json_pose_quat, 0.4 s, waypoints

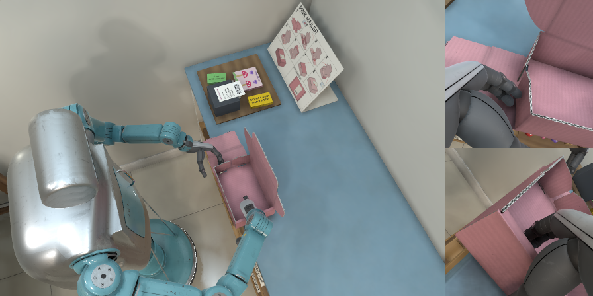R 507 -113 23, 22 -8 -97, -9 99 -10, 82, tips 15 -1 124, 21 96 125, 4 95 125. L 425 105 57, 9 -80 -59, -83 -39 40, 78, tips 16 -1 124, 21 -95 125, 4 -94 125. Base. Camera 329 -442 1354, 11 43 -90, 94 -33 -4
{"right": {"position": [0.507, -0.113, 0.023], "rotation": [0.110, -0.050, 0.992, -0.047], "gripper": 0.082, "thumb": [0.015, -0.001, 0.124], "index": [0.021, 0.096, 0.125], "middle": [0.004, 0.095, 0.125]}, "left": {"position": [0.425, 0.105, 0.057], "rotation": [0.379, 0.795, -0.403, 0.247], "gripper": 0.078, "thumb": [0.016, -0.001, 0.124], "index": [0.021, -0.095, 0.125], "middle": [0.004, -0.094, 0.125]}, "base": [0.000, 0.000, 0.000]}

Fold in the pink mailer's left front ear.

{"right": {"position": [0.505, -0.114, 0.012], "rotation": [0.108, -0.052, 0.991, -0.064], "gripper": 0.085, "index": [0.024, 0.102, 0.124], "middle": [0.004, 0.094, 0.125]}, "left": {"position": [0.428, 0.096, 0.055], "rotation": [0.380, 0.795, -0.403, 0.246], "index": [0.021, -0.093, 0.125], "middle": [0.004, -0.093, 0.125]}}
